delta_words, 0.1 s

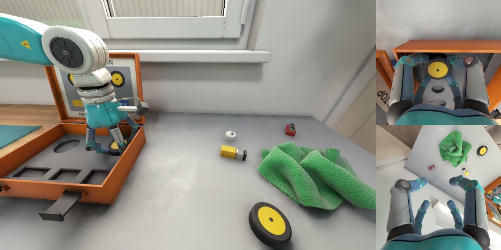R 336 -127 295, 0 100 0, -98 0 21, 59, tips 0 -36 123, 36 0 123, 0 36 123, -36 0 123. L -184 225 253, 1 100 1, 66 0 -75, 49, tips 0 30 123, 32 0 123, 0 -32 123, -30 0 123. Base. Head 12 33. Camera 261, 0 54 84, 100 0 0

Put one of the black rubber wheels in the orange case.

R right 0 open 1t500500500i501500500m500501500r499500500 L up 1 tipaway 0 open 2t500502500i501500500m500499500r499500500
